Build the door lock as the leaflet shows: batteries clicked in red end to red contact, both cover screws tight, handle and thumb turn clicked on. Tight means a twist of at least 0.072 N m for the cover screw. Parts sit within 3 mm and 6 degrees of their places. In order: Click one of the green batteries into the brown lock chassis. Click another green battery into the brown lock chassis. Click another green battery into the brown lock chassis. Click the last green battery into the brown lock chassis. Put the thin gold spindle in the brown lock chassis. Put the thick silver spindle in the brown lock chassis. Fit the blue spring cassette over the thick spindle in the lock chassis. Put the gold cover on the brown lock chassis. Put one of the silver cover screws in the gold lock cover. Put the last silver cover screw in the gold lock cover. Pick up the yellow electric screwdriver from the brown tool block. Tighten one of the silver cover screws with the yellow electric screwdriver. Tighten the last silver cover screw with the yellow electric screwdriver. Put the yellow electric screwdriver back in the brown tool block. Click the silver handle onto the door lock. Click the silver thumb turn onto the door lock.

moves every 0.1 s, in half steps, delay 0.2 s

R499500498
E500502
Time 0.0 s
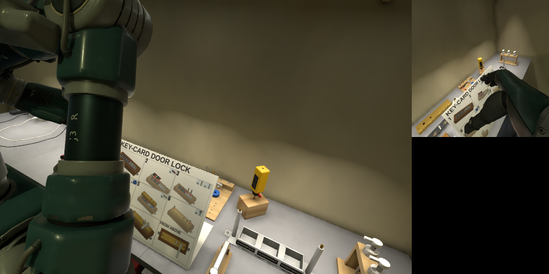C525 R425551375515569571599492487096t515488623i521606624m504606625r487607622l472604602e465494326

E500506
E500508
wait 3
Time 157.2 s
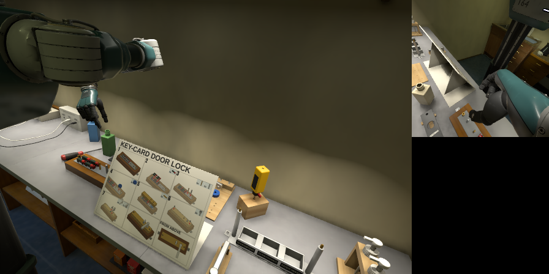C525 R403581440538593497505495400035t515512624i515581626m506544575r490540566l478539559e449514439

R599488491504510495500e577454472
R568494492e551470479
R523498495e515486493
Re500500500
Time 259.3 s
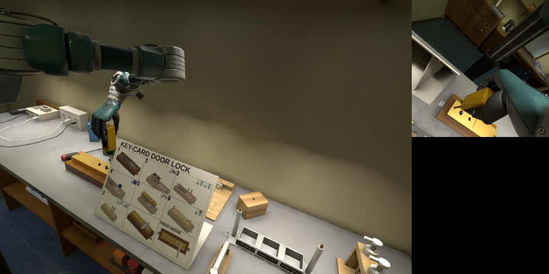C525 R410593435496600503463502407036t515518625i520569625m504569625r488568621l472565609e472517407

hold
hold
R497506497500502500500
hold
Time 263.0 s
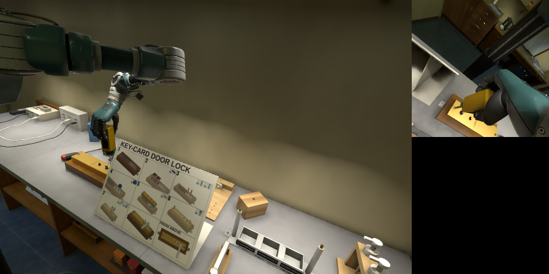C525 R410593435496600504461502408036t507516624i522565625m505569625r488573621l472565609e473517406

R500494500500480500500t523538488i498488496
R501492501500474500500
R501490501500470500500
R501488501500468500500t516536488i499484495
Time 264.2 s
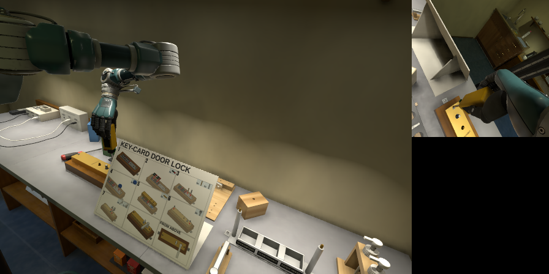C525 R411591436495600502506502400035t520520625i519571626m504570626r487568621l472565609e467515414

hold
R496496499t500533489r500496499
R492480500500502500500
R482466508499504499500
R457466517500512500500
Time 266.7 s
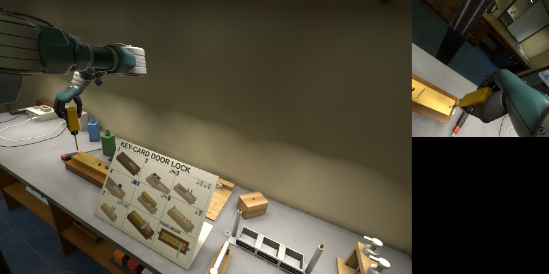C525 R357589462492600506448501414035t523520625i519571626m504569626r487566621l472565609e435522438

R499508499
R496500496501500499500
R496498496
hold
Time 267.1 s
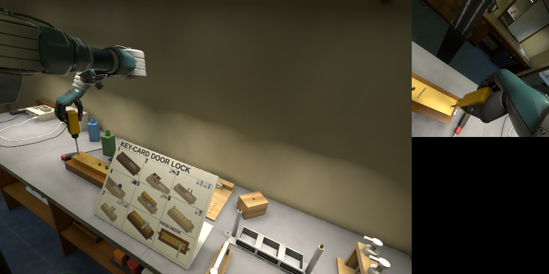C525 R357592462492600506448501414035t523520625i519571626m504569626r487566621l472565609e434523438

hold
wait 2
R497502497
R497506497
R499508499500502500500
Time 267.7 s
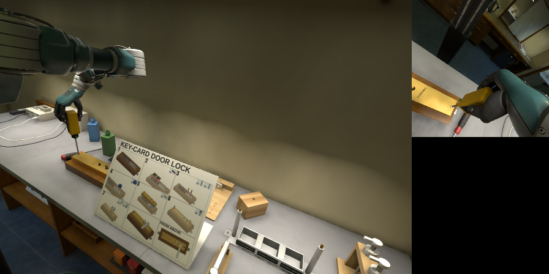C525 R357592462493600506448501414035t523520625i519571626m504569626r487566621l472565609e434523438

R499510499
R500508500
hold
R499506499500502500500
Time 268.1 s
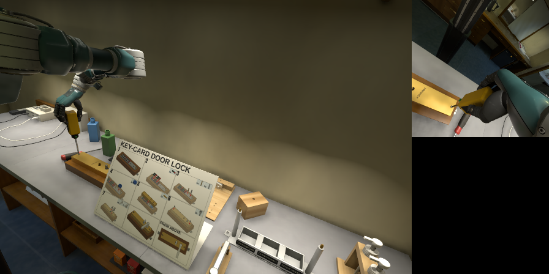C525 R357592461492600506447501415035t523520625i519571625m504569625r487566621l472565609e434523438

hold
hold
R497506500499502499500
Ri501480495m500491497r500497499
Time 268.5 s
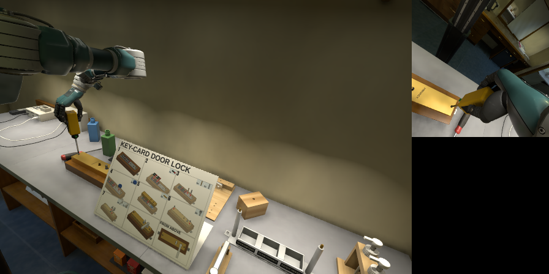C525 R357592462492600506447501415035t523520625i519571625m504569625r487566621l472565609e434523438

hold
hold
R500508497500502500500
hold
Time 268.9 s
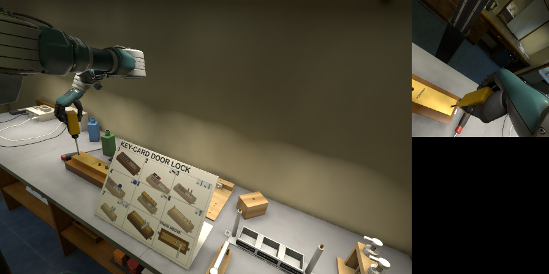C525 R357592462493600506446501416035t523520625i520572626m503569625r487566621l472565609e434523438

hold
R499506499500502500500
hold
hold
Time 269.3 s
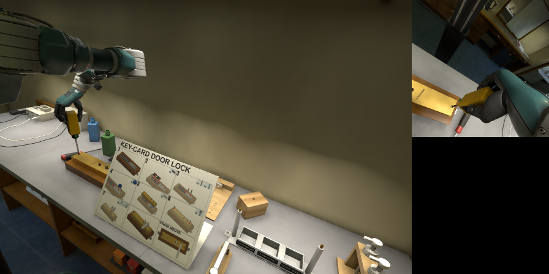C525 R357592462493600506445501416035t523521625i520572626m503569625r487566621l472565609e434523438

hold
R499508499500502500500
hold
hold
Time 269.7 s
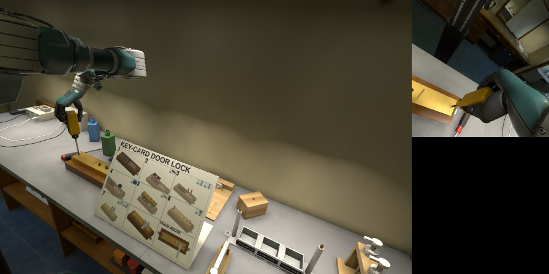C525 R357592462493600506444501417035t523521625i520572626m503569625r487566621l472565609e435523438

R500506497500502500500
hold
R499508499
R499506499500502500500
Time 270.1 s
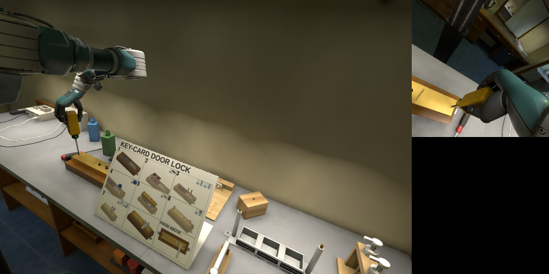C525 R357593462493600506443501418035t523521625i520572626m503569625r487566621l472565609e435524438

R499506499
hold
hold
R499508499500502500500
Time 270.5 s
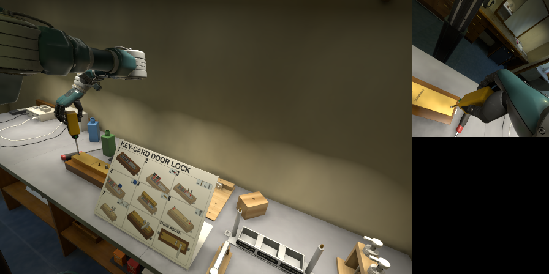C525 R357593462493600506442501418035t523521625i520572626m503569625r487566621l472565609e435524438

hold
hold
R500506497500502500500
hold
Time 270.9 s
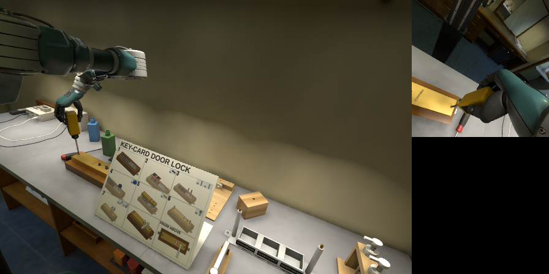C525 R357593462493600506442501419035t523521625i520572626m503569625r487566621l472565609e435524437

hold
R499508499500502500500t498532489m501491497r501496499
hold
R499506499
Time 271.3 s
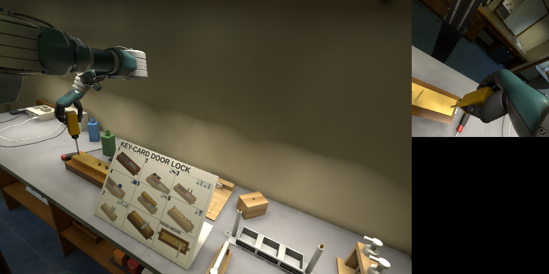C525 R357593462493600506441501419035t523521625i520572626m503569625r487566621l472565609e436524437

hold
R499506499500502500500
hold
hold
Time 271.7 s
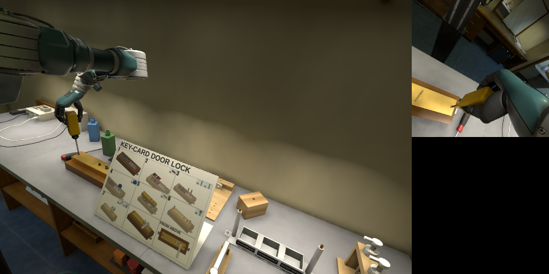C525 R357593462493600507440501420035t523520624i520572626m504569625r487566621l472565609e436524437

R497508497501502499500
hold
hold
R497506500499502499500
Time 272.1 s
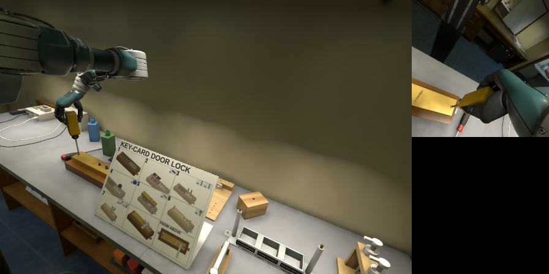C525 R357593462493600507439501421035t523520624i520572626m504569625r487566621l472565609e436524437

hold
R499506499500500500500
R500504497
hold
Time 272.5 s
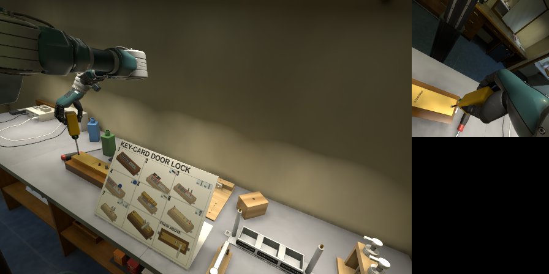C525 R356593462494600507438501421035t523520624i520572626m504569626r487566621l472565609e436524437

hold
hold
R500506497500502500500
hold
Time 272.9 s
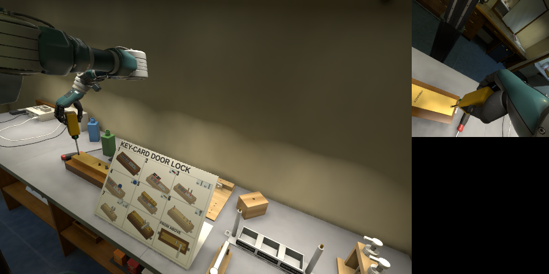C525 R357593462493600507439501421035t523520624i520571626m504569626r487566621l472565609e436524437

hold
R499508499500502500500t503534490i500482495r500495498
hold
R499506499t509536489i499485496m500492497r500494498
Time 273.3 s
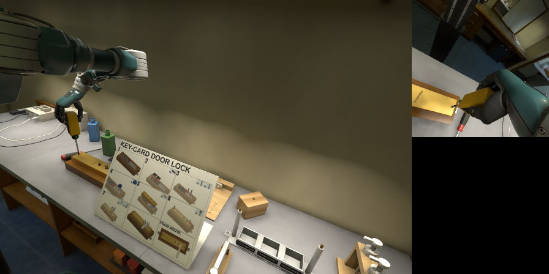C525 R357593462493600507439501421036t518518624i521569625m504569626r487568621l472565609e437524437

R497506500499504499500t513537489i499488497m500492498r500494498
R496498499500500500500t516538488m500493498r500494498
Rt518538488r500494498
hold
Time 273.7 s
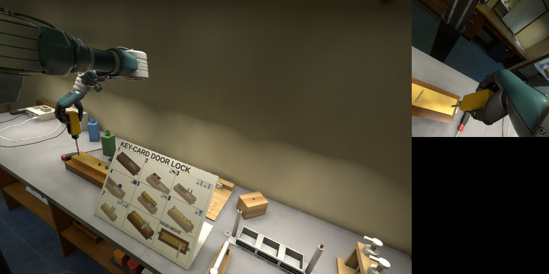C525 R357593462493600506439501421037t512516625i521566625m505569625r487571621l472565609e436524437

Rt518538488r500495498
hold
R497498497500502500500
R497496497500498500500
R497494497500492500500
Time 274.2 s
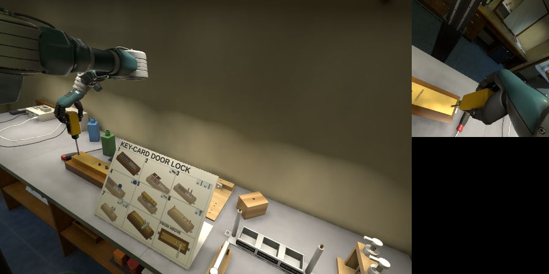C525 R357593462493599507441501419037t515517625i522567625m505569626r487571620l472565609e436524437

R499492499500484500500t516538487i498486496m499491497r500496499
R499490499500482500500
R499486499500482500500
R500486497501486501500
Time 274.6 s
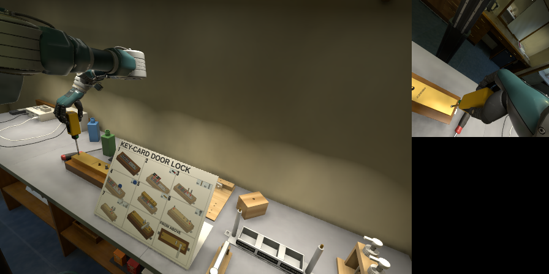C525 R357593462492600506449501414036t519518625i521569626m505570626r487570620l472565609e434524438

R500484497501490501500t510534488i499482495r500496499
R500484497500494500500
Rt495533489i500480494m500489496r501499501
hold
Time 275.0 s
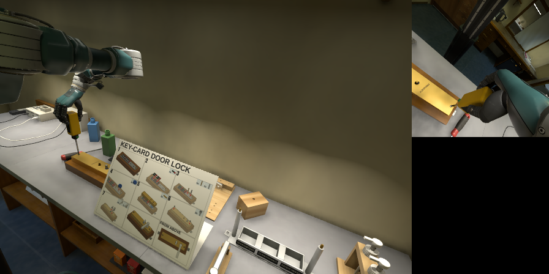C525 R357593462491599505462501408035t524520625i520571626m504570626r486568620l472565609e430524440

Rr501498500
hold
hold
hold
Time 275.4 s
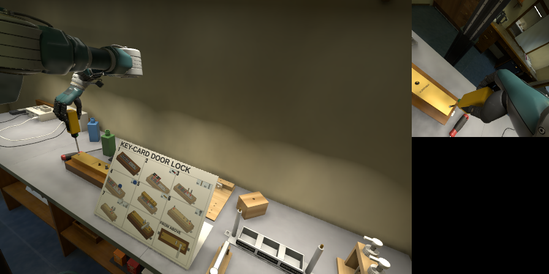C525 R357590462491599505462501408035t521520625i521571626m503570626r487569621l472565609e431523439

R501504501t499533489m501490496r501497499
hold
hold
R500498497
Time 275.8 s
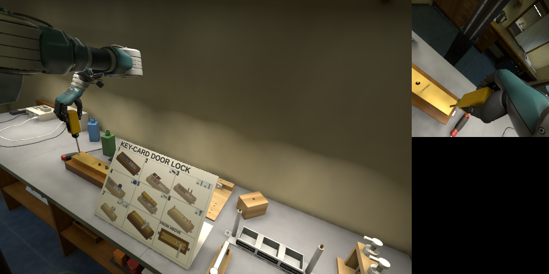C525 R357591462491599505461501408035t521520625i521571626m504570626r487568621l472565609e431523439

Rt500533489r500497500
hold
R500492497
R506478500500498500500
